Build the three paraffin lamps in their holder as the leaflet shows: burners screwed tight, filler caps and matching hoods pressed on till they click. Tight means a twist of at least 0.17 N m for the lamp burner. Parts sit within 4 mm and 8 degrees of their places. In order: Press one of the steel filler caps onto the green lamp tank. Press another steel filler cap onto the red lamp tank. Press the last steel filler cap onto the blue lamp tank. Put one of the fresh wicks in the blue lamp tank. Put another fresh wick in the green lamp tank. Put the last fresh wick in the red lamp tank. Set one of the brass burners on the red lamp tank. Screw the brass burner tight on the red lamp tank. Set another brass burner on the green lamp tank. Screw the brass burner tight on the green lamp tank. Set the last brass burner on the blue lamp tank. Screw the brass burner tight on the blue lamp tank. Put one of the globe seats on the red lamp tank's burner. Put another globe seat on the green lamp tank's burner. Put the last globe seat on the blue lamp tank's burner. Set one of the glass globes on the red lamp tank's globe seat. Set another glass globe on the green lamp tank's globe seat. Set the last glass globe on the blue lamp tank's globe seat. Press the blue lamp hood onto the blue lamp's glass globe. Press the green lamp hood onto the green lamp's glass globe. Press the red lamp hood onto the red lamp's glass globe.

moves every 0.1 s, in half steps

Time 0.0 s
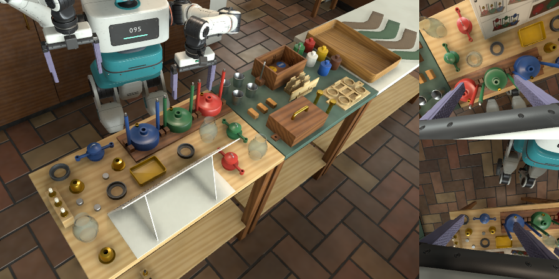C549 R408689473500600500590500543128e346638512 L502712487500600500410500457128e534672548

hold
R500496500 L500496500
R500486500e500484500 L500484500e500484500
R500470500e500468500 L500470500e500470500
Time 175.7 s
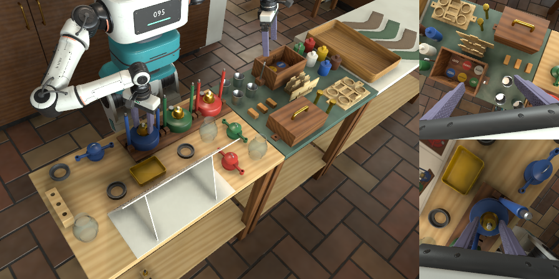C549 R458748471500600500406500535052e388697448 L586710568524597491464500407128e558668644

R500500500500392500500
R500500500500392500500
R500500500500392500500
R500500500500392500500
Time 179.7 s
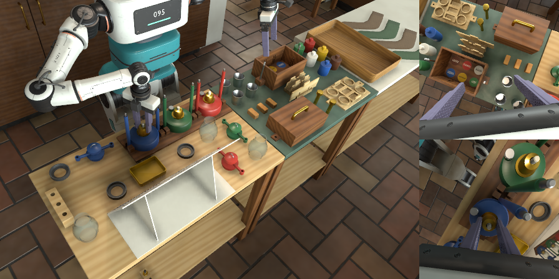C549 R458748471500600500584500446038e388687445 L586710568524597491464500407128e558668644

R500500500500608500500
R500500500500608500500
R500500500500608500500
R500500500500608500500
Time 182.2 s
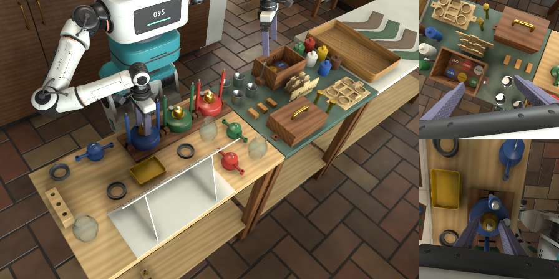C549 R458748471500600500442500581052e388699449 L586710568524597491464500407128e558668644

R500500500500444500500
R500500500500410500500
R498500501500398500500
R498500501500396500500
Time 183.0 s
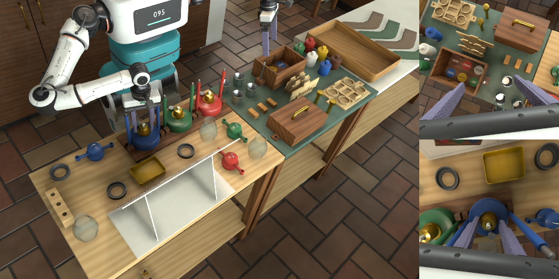C549 R458749471500600500410500457052e388694447 L586710568524597491464500407128e558668644

R500500500500396500500
R500500500500396500500
R500498500502396499500
R500500500502396499500
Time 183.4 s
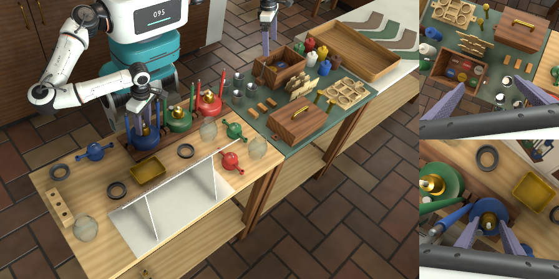C549 R458748471500600500468500405052e388692447 L586710568524597491464500407128e558668644

R500500500500396500500e498482494
R500500500500396500500
R500500500500396500500
R500500500500412500482
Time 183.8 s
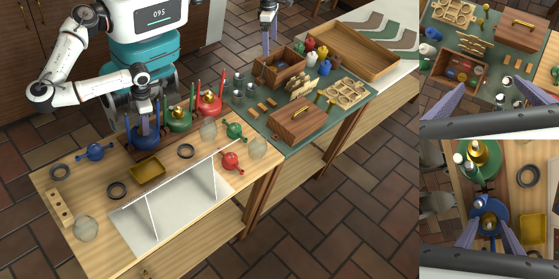C549 R458749471500600500546500411052e388689446 L586710568524597491464500407128e558668645

R500500500500454500500
R500500500500488500500
hold
hold
R500500500500500500495
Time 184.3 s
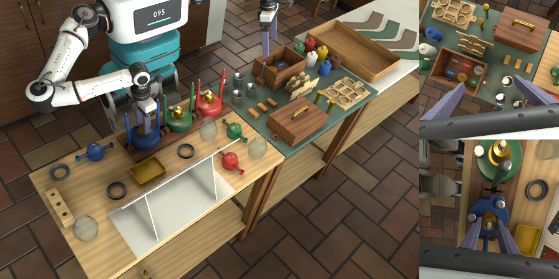C549 R458748471500600500563500423038e388688446 L586710568524597491464500407128e558668645

R500500500500518500500
R500500500500562500500
R500500500500596500500
R499500498500608500500
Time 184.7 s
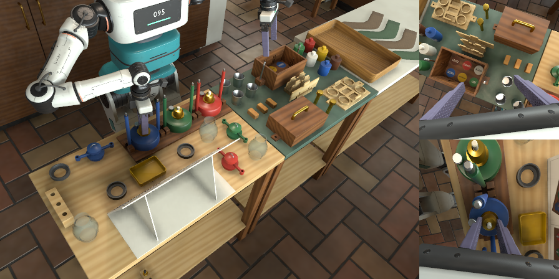C549 R458749471500600500526500404038e388690446 L586710568524597491464500407128e558668645

R500500500500610500500
R500500500500610500500
R500500500500610500500
R500500500500610500500e501506502
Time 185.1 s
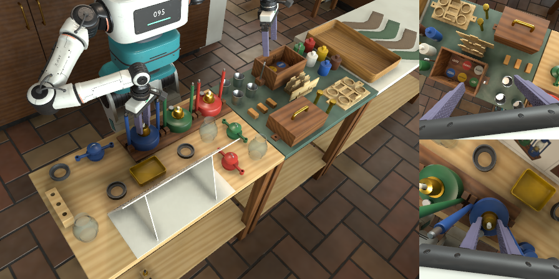C549 R458749471500600500445500416038e388693447 L586710568524597491464500407128e558668645

R502500499500604500500
R501498497500586500500
R499498498500570500500
R499500498500556500500
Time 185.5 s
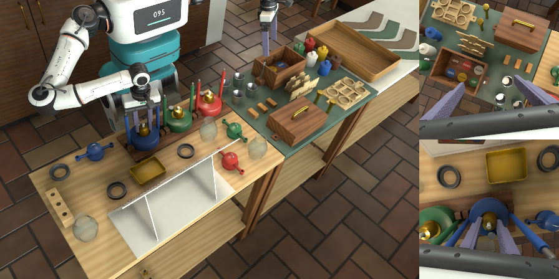C549 R458749471500600501405500469038e388694447 L586710568524597491464500407128e558668644

R499500498498544501500
R501500497498536501500
R501500497498526501500
hold
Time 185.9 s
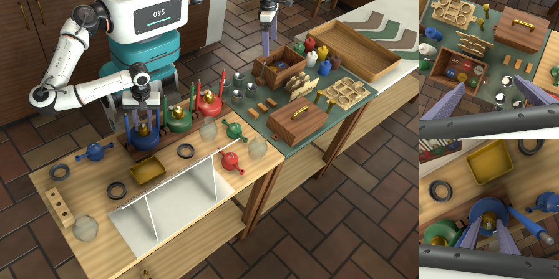C549 R458749471500600500400500494038e388695448 L586710568524597491464500407128e558668644

hold
R499500498499502498514
R499500498499502498513
R501500497500502500500
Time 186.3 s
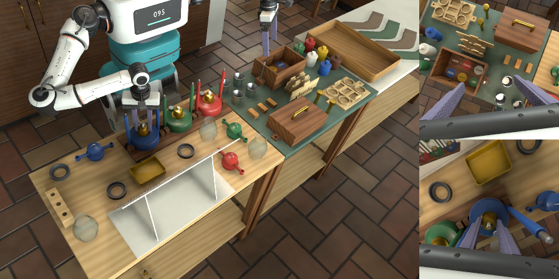C549 R458749471500600500400500495038e387695448 L586710568524597491464500407128e558668644

hold
hold
hold
hold
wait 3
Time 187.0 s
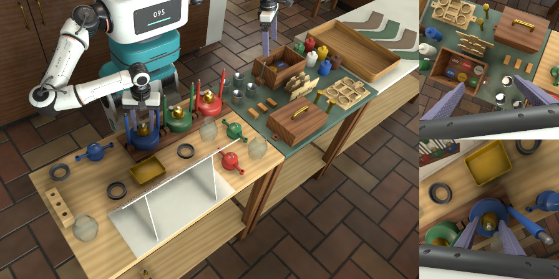C549 R458749471500600500400500496051e388695448 L586710568524597491464500407128e558668644

R499500503
hold
hold
hold
R500486500
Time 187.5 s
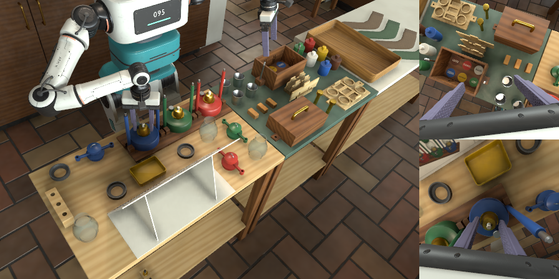C549 R458749471500600500400500496051e388695448 L586710568524597491464500407128e558668644

R502470499500500500503
R510452497500496500500e518464484
R522444495500490500514e530444476
R543454490500478500500e547448476
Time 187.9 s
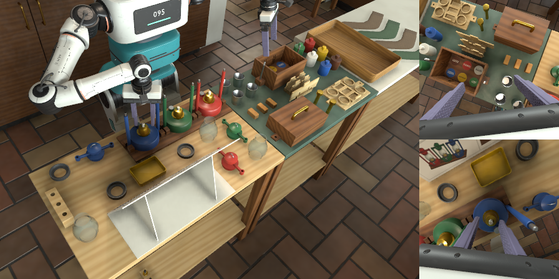C549 R460739471500600500400500492052e391688445 L586710568524597491464500407128e558668644

R562474484500462500534e561466482
R579492478500442500500
R591506477500426500500
R596514477500420500500
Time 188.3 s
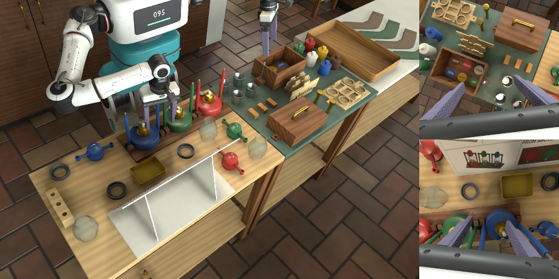C549 R477736467499600500412500452086e408684442 L586710568524597491464500407128e558668644

R595522475499422498500
R586540478499436498500
R574558482499454498500
R553574487499476496500
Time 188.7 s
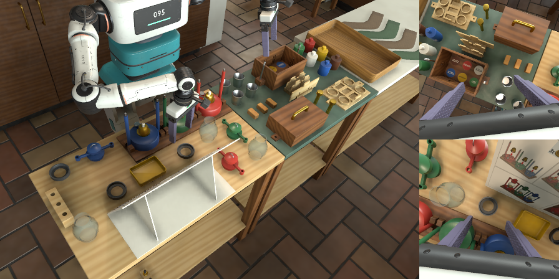C549 R496745462498600501445500416086e424686445 L586710568524597491464500407128e558668644

R531580492499492496500
R515564495
R506540498499500498500
R500520500
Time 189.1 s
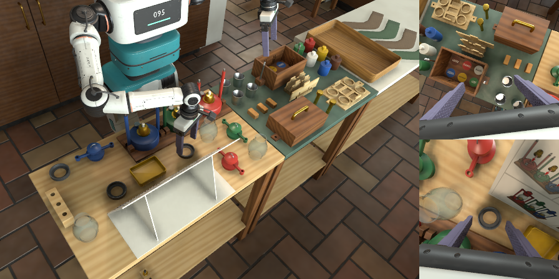C549 R500758461499600500448500414086e427691447 L586710568524597491464500407128e558668644

hold
hold
hold
R499514498
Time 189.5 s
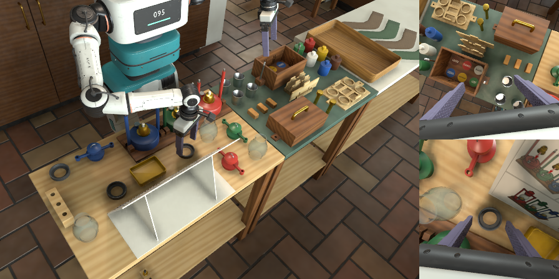C549 R500759461500600500448500414086e426692447 L586710568524597491464500407128e558668644

R499528496
R499532498
R500530500
R500518500
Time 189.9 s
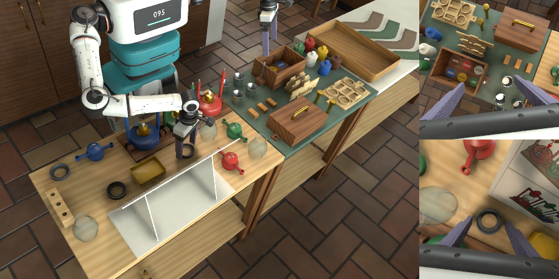C549 R500765461500600500448500414086e426694448 L586710568524597491464500407128e558668644

R500506500
hold
R500500500500500500479
hold
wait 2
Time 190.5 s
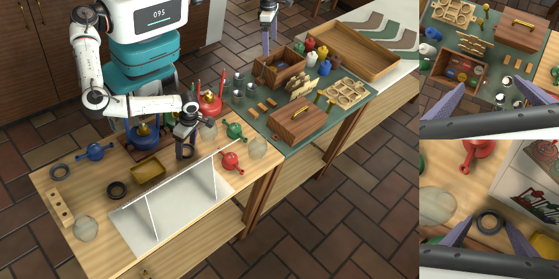C549 R500766461500600500448500414086e426695448 L586710568524597491464500407128e558668644

hold
hold
hold
hold
R500484500500500500496
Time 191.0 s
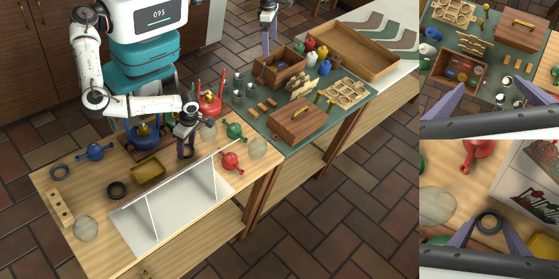C549 R500766461500600500448500414069e426695448 L586710568524597491464500407128e558668644

R500466500
R501438502
R501414504
R511402515500494500500
